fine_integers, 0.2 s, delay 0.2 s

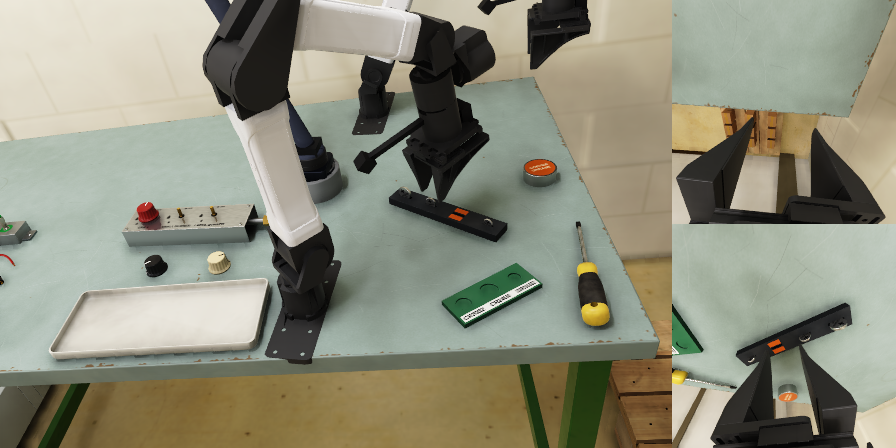R 234 -112 76, 10 16 -98, -73 68 3, 38. L 397 293 114, 2 -1 -100, -3 100 -1, 75. Camera 336 -842 598, -28 75 -61, 96 22 -17
23384,-11151,7565,-11799,27351,1539,3800,39694,29257,11366,-455,31169,-176,7500

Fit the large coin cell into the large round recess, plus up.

19969,-7444,6698,-14171,25803,1976,3826,39692,29257,11366,-454,31169,-176,7500
